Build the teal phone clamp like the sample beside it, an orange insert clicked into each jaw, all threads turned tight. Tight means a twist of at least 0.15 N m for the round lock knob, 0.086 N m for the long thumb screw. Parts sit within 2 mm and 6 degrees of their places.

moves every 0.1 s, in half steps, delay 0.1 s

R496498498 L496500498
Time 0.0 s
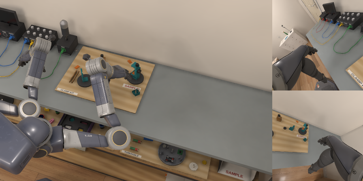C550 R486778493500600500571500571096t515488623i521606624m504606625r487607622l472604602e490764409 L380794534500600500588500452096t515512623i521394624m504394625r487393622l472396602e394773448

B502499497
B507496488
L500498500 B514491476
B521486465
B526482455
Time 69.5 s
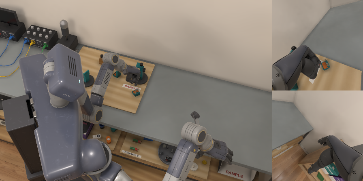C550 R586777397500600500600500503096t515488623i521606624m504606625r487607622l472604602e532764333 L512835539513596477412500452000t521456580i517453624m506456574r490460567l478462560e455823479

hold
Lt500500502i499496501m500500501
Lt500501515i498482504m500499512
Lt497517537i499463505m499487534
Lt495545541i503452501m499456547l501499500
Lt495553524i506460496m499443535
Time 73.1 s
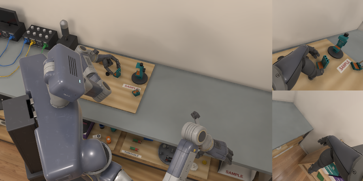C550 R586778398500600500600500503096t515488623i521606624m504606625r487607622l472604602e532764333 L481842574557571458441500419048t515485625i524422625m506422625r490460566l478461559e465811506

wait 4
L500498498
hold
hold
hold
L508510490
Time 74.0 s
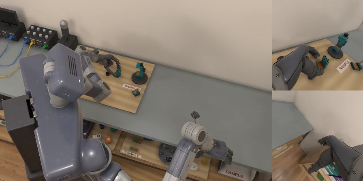C550 R586777398500600500600500503096t515488623i521606624m504606625r487607622l472604602e532764333 L482842574557571458441500419048t515485625i524422625m506422625r490460566l478461559e465811506

L517522481
L519524481
L515520485
L508512492
hold
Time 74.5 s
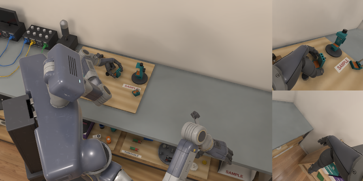C550 R586777398500600500600500503096t515488623i521606624m504606625r487607622l472604602e532764333 L485847571557571458441500419048t515485625i524422625m506422625r490460566l478461559e465813501

hold
Lt500495500i500504500m500504500
Li500505500m500505500
Lt500495500m500505500
Lt500495500i500505500m500505500
Lt500495500i500504500m500505500
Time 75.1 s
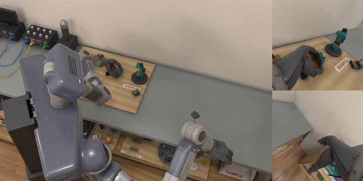C550 R586777398500600500600500503096t515488623i521606624m504606625r487607622l472604602e532764333 L486848570557571458441500419039t515480625i524426625m506427625r490460566l478461559e465813501

Lt500496500i500504500m500505500
Lt500499500i500504500m500502500
Lt500500499i500504500m500499500
Li500504500
Lt500497500i499500500m500502500
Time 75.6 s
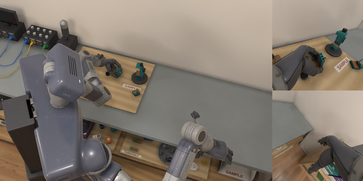C550 R586777398500600500600500503096t515488623i521606624m504606625r487607622l472604602e532764333 L486848570557571458441500419031t515478625i524432625m506430626r490460566l478461559e465813501

Lt501489498i499503499m500506498r500500499l501500499
Lt502481496i499507498m500509497r500500497l501500497
Lt502477494i499510497m500511496
Li499510497r500500497l501500497
Li499511497r500500497
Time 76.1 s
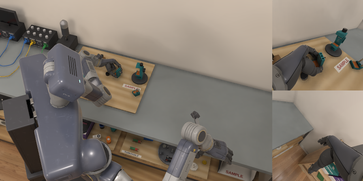C550 R586777398500600500600500503096t515488623i521606624m504606625r487607622l472604602e532764333 L486848570557571458441500419028t515475624i523433625m507431625r490460564l479461557e465813501

Ll501499498
Li499510497r500500497l500500498
L498494500e506492506
L498470500r500499497l500500498
L500442500
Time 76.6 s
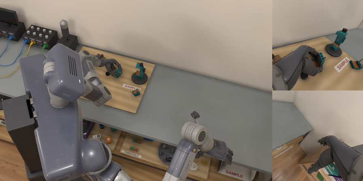C550 R586777398500600500600500503096t515488623i521606624m504606625r487607622l472604602e532764333 L486847570557571458441500419028t515475624i524433625m507431625r490460560l479461554e466813501

L498422498500502500500
L498414498r500499498l500499499
L498444498
hold
Lr499499499l500499499
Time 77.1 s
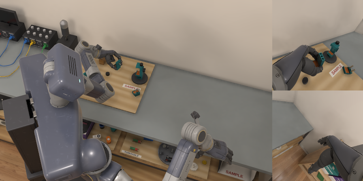C550 R586777398500600500600500503096t515488623i521606624m504606625r487607622l472604602e532764333 L486830570557571458440500420028t515475624i524433625m507431625r490458557l478459552e469809504

L498500500
hold
hold
B500500501
B498503508
B494508522
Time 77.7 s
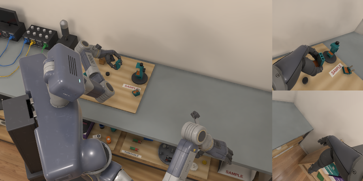C550 R586778398500600500600500504096t515488623i521606624m504606625r487607622l472604602e532764333 L485830570557571458441500420028t515475624i524433625m507431625r490458556l478458551e469809504

B489513538
B485517551
B483520560
B481522565
B480523567
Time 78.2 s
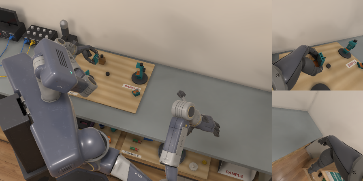C550 R577777431500600500598500522096t515488623i521606624m504606625r487607622l472604602e535764354 L447830582563571469456500410028t515475624i524433625m507431625r490458556l478458551e446809513

B481522566
B483519560
B485516551
B489513538
B494508524
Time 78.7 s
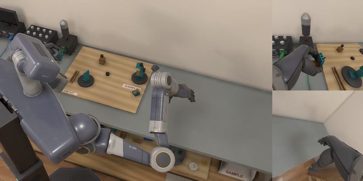C550 R558777467500600500591500542096t515488623i521606624m504606625r487607622l472604602e533764386 L399830587569571483476500403028t515475624i524433625m507431625r490458556l478458551e409809520

B498503510
B499504510
B498510523
B496517539
B494523552
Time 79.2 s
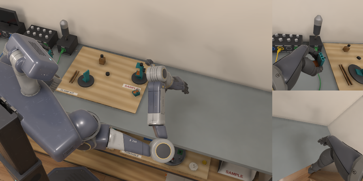C550 R551778481499600501587501550096t515488623i521606624m504606625r487607622l472604602e531764397 L381829587569571490485500401028t515475624i524433625m507431625r490458556l478458551e398809521

B492527561
B491529567
B492529568
B492528565
B493525558
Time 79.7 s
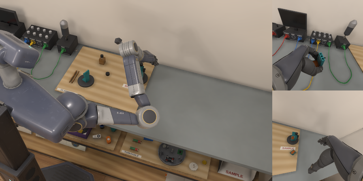C550 R516777522500600500572500570096t515488623i521606624m504606625r487607622l472604602e521764434 L326830582570571507510500400028t515475624i524433625m507431625r490458556l478458551e362809522

B494520549
B496515536
B498509521
hold
hold
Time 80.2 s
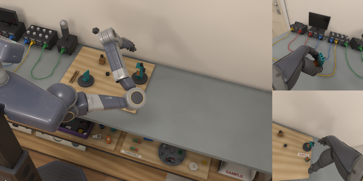C550 R493777540500600500561500579096t515488623i521606624m504606625r487607622l472604602e508764457 L296830573569570517524500403028t515475624i524433625m507431625r490458556l478458551e337809518

hold
hold
hold
hold
hold
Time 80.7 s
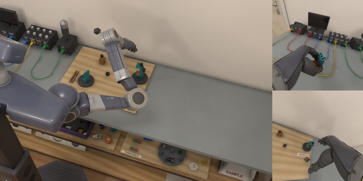C550 R494778540500600500561500579096t515488623i521606624m504606625r487607622l472604602e509764457 L297830573569571516523500403028t515475624i524433625m507431625r490458556l478458551e337809518

hold
hold
hold
Ri498500500m500487500r500495501
Ri496500500m500461491r500472499l501485506
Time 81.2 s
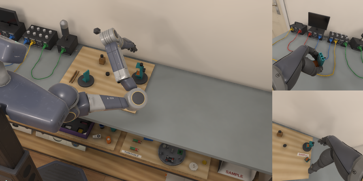C550 R494777540500600500561500579096t515488623i521606624m504606625r487607622l472604602e508764457 L297830573569571517523500403028t515475624i524433625m507431625r490458556l478458551e337809518

Ri495500500m501444468r501440477l505454502
Rm502456454r502443452l507438477
Ri498500500m502479461r505469449l506455454
Rm501495481r502494470l504484459
Rr500500493
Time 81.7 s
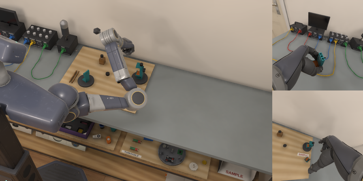C550 R494777540500600500561500579072t515488623i516605624m506544577r490540572l478537572e508764457 L297830573569571517523500403028t515475624i524433625m507431625r490458556l478458551e337809518

Rm500500498r500500498l501500496
R496506502t500506502i500494502m500500499r500500498l501500498 L508498498500502502500
R490522510500496500500t500512501i500489501 L530498497500506510500
R483542521500492500500t500511501i500488501 L558496495501512520500
R475564533500490500500t500511500i500489500 L588496494501520528500
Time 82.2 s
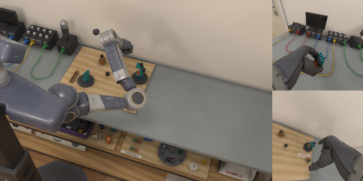C550 R493780541500600500560500580062t515494625i515599626m506544574r490540567l479539560e508766458 L300830573567573515521501402028t515475624i524433625m507431625r490458556l478458551e340810517

R470578541500488500500t500510500i500488500e485538517 L606496493501524534500
R466582546502486500500t500511500i500488500e483536519 L612496493502526536500
R466582544502486500500t500511500i500489500e479538521 L612496493502526536500
R466582544500488500500t500510500i500490500e477536523 L610496491502524536500
R466580544502488500500t500509500i500495500e475534523 L610496491501524534500
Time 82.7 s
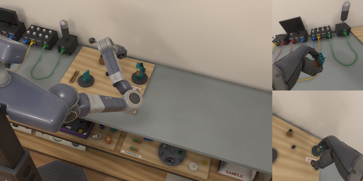C550 R484803554499600500550501587033t515513625i515578626m506544574r490540567l479539560e503776462 L330829571538592503496505400028t515475624i524433625m507431625r490458556l478458551e354819498

R466580544502486500500t500500499i500497500e475532523 L612498493501526534500
R466582544502486500500t501515497i502482496m500500498r500501498l500501498e473530525 L612498493501526534500
R466582546502488500500t500503500i500498500m500500501r500500499l500500499e471528527 L610498493501524530500
R466580544502488498500t501515498i501487497m500500499r500500498l500500499 L608498493499522518500
R468580541500486498500t499496501i498508501m500500501r500500501l500500501 L606500491494520502500
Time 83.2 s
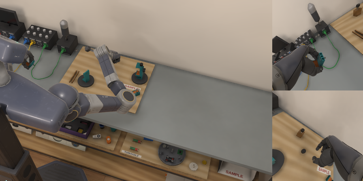C550 R476824566499600500539500592014t516525623i517565624m506543573r490540565l479539559e496784469 L357829569510600499473502404028t515475624i524433625m507431625r490458556l478458551e357822484

R474572535500490500500i499507501 L602502492489518486500e533488513
R485550519502496500500 L600504494485518475500e537484516
R494526504502498500500 L600504496483516469500
R500508498 L600504494483516467500
L600506494485516467500
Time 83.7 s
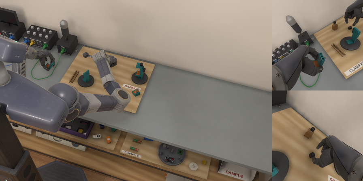C550 R470841574500600500532500595021t515521624i515572625m506543574r490540566l479539560e490789474 L390831567524596484455496411028t515475624i524433625m507431625r490458556l478458551e364819486

L600512496485514469500
R498498498 L600516496483514469500
L600518496483516467500e531480515
L596520494485514469500e531480515
L590522490487512473500e525482513
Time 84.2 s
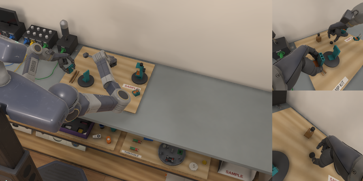C550 R470841574500600500532500595022t515521624i515572625m506543574r490540566l479539560e490789474 L419834565547580463441498419028t515475624i524433625m507431625r490458556l478458551e372815490

L574522489489508478500t503478494m498511497r500499500
L546516488
L517510487500500498500
L504504492
hold
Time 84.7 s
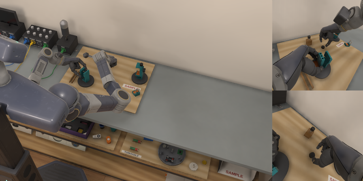C550 R470841574500600500532500595022t515521624i515572625m506543574r490540566l479539560e490789474 L434838562554571455437500423027t516475624i523433625m505432626r490457556l478458551e375813490

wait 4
Lt501478493m500510496
hold
hold
hold
Lt500479494i500510497
R496498496 L496498498
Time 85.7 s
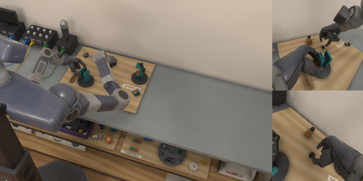C550 R470841574500600500532500595022t515521624i515572625m506543574r490540566l479539560e490789474 L434839562554571456437500422027t516475624i523433625m505432625r490457556l478458551e375813490

hold
hold
hold
R498514496
R498532494
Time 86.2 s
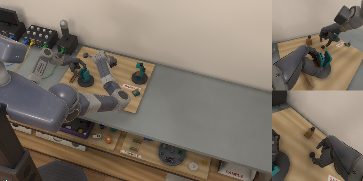C550 R470841573500600500532500595022t515521624i515572625m506543574r490540566l479539560e490789474 L434839562554571456437500422027t515475624i525434625m505432625r490457556l478458551e375813490

R500536494
R498528498
R498516498
hold
hold
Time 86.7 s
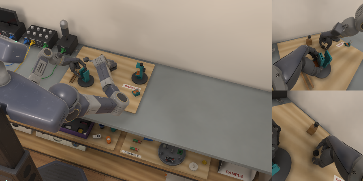C550 R470849573500600500532500595022t515521624i515572625m506543574r490540566l479539560e488793473 L434839562554571456437500422027t515475624i525434625m505432625r490457556l478458551e375813490

Rt500505500i499496500
hold
Rt500505500i500495500
Rt500504500i500494500
Rt500504500i500494500
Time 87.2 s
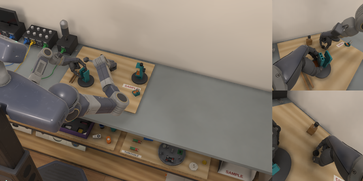C550 R470849573500600500532500595015t515527624i515570626m506543574r490540566l479539560e488793473 L434839562554571456437500422027t515475624i525434625m505432625r490457556l478458551e375813490

Rt500504500i500493500
Rt500504500i501492499
Rt500502499i501493498
Rt501509497i502488496m500500498r500500498l500500498
Rt502516495i503484495m500500497r500500497
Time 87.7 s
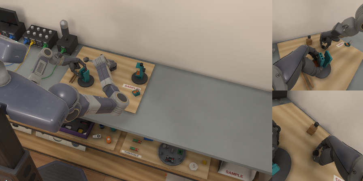C550 R470849573500600500532500595011t515529625i515565626m506543574r490540566l479539560e488793473 L434839562554571456437500422027t515475624i525434625m505432625r490457556l478458551e375813490

Rt502519494i503484495m500500497l501500497
Rm500500497r500500497
Rt502517495m500500497r500500497l501501497
Rm500500497
Rm500500497r500500497l500500498
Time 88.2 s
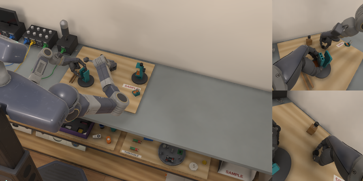C550 R470849572500600500532500595009t515530624i516564625m506544570r491540562l479540556e488793473 L434839562554571456437500422027t515475624i525434625m505432625r490457556l478458551e375813490

R498496498m500500497l500500498e504492504
R498484498m500500497r499500497l500500498
R500470498502500502500
R498454494504502506500m500501497r500501498l500501498
R494444490507502514500
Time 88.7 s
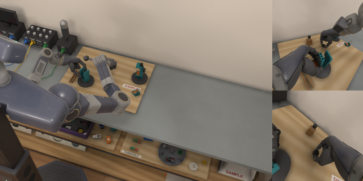C550 R470846573499600500532500595009t515530624i516564625m506544565r490540558l479540553e489791473 L434839562554571456437500422027t515475624i525434625m505432625r490457556l478458551e375813490

R489458480513504525500
R485480471520508537500r499501499l500501499e507536438
R483490467522508545500e499546426
R481492467522508545500e487550425
R481492469524508545500t503517495r500502499e475550427
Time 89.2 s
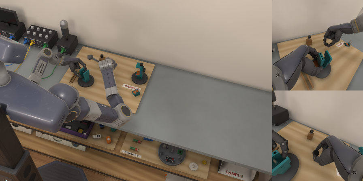C550 R466836567468593518539496592010t515530624i516564625m506545563r490542556l478542551e492798459 L434839562554571456437500422027t515475624i525434625m505432625r490457556l478458551e375813490

R481494469524508545500e467550429
R481496469524508543500e461546432
R479496467522506543500e455542438
R481496467522506543500e447540442
R479496469524508545500e438538449
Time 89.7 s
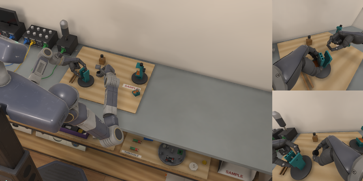C550 R459834559436566540548494588009t516530624i516564625m506545563r490543555l478542550e481811439 L434839562554571456437500422027t515475624i525434625m505432625r490457556l478458551e375813490

R479496469522508545500 Li498510497m501511496
R479498469522508543500
R477498469524508543500
R475498471522506543500
R473498479520504535500e404518504
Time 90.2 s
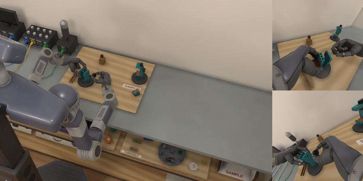C550 R453832551421524556558497582009t516530624i516564625m506545563r490543555l478542550e456823427 L434839562554571456437500422027t515475624i524434625m507432625r490457556l478458551e375813490

R473498487517504527500e468504491
R478504491513504523500e503498484
R482510495e504498494
R484506503e498500504
R488502503e498502506
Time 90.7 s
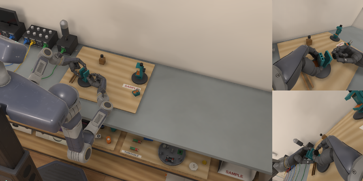C550 R448832550420500560560500580009t516530624i516564625m506545563r490543555l478542550e445825426 L434839562554571456437500422027t515475624i524434625m507432625r490457556l478458551e375813490

R494500500e498502504
Re500500502
R500498496500500502500
hold
hold
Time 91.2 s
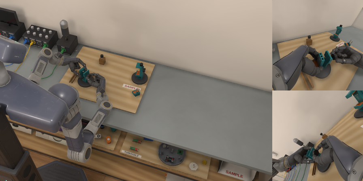C550 R447832550420500560560500580009t516530624i516564625m506545563r490543555l478542550e445825426 L434839562554571456437500422027t515475624i524434625m507432625r490457556l478458551e375813490

hold
L500500498
L504500498502502502500
L508498496
L510496494500502502500t502479494
L512498491
L512498489500500502500
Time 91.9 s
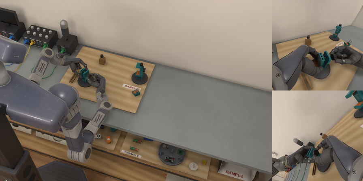C550 R447832550420500560560500580009t516530624i516564625m506545563r490543555l478542550e445825426 L435839561553572455436500423027t515475624i524434625m507432625r490457556l478458551e376813490

L510498490
L508498490
L506498492
L504498492
L502500494
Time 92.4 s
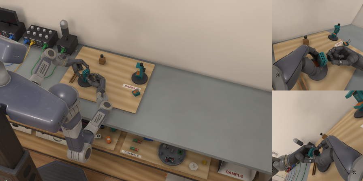C550 R447832550420500560560500580009t516530624i516564625m506545563r490543555l478542550e445825426 L438839559552573455436499423027t515475624i524434625m507432625r490457556l478458551e376813489

L500502496
hold
L500502498
hold
R498500498
hold
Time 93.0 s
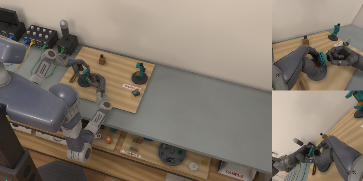C550 R447832550420500560560500580009t516530624i516564625m506545563r490543555l478542550e445825426 L439839559552573455436499423027t515475624i524434625m507432625r490457556l478458551e376813488

hold
hold
R498498502500504500500
R496498508500506500500e500500502
R494498508500506500500e504500502
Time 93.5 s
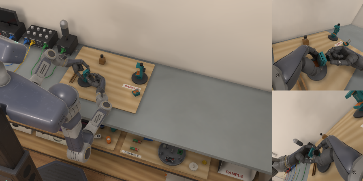C550 R447833551421500562562500579009t516530624i516564625m506545563r490543555l478542550e444825426 L439839559552573455436499423027t515475624i524434625m507432625r490457556l478458551e376813489

R492500506e504500502
R492498504e504500504
R492498504498500502500e512500501
R494500502486500511500e548492488
R496500498473500521500
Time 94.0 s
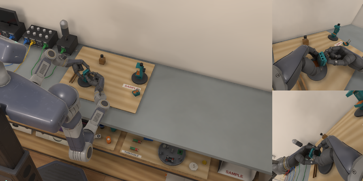C550 R445833553422500563563503578009t516530624i516563625m506545563r490543555l478542550e446825427 L439839559552573455436499423027t516475624i524434625m507432625r490457556l478458551e376813489

R498500496465500530500
R498500498461500534500
R498498498459500534500
R498496498459500534500
R498496500458502536500
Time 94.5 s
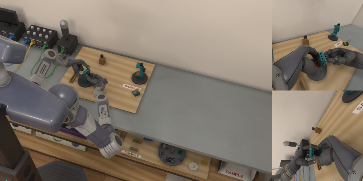C550 R445833553422499563557542570009t516530624i516564625m506545563r490543555l478542550e482810426 L439839559552573455436499423027t515475624i524434625m507432625r490457556l478458551e376813489

R498498500454502538500
R498498500448500544500
R498496500442500549500
R500496500436500553500e519412563
R500498500434500555500e504458538
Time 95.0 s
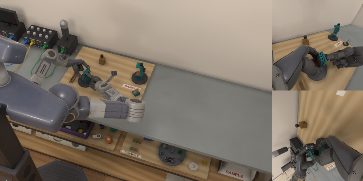C550 R445832553423498564530587538009t516530624i516564625m506545563r490543555l478542550e508774450 L439839559552573455436499423027t516475624i524434625m507432625r490457556l478458551e376813488

R500498500432500555500e495500520
R500498500432500557500e487532517
R500498500434500557500e479552519
R500498502434500555500e469566523
R500498502434500555500e459574530
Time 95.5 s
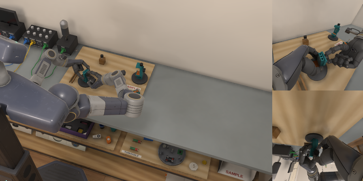C550 R445832553424499565474592471009t515530624i516564626m506545563r490543555l478542550e506773457 L439839559552573455436499423027t516475624i524434625m507432625r490457556l478458551e376813488

R500498500436500555500e452572536
R500500500444502551500e452560538
R500500500452502542500e456546536
R500500498469502527500
R500500498489502513500
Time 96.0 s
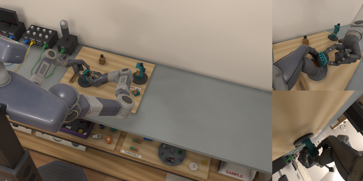C550 R445832553424501565442545432009t515531624i516564626m506545563r490543555l478542550e495789466 L439839559552573455436499423027t516475624i524434625m507432625r490457556l478458551e376813488

Rt504516495
hold
hold
Rt502511497i501489497
Rt500503499i500497499
Rt500499500i500501500
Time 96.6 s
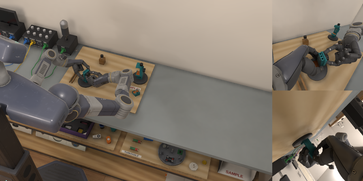C550 R445832553425500566440542432009t517530624i516565626m506545563r490543555l478542550e494790467 L439839559552573455436499423027t516475624i524434625m507432625r490457556l478458551e376813488

R498500500t500497500i501502500
Rt500496500i500502500
Ri500502500
hold
hold
R498500496506498494500 Li499509498m498511495
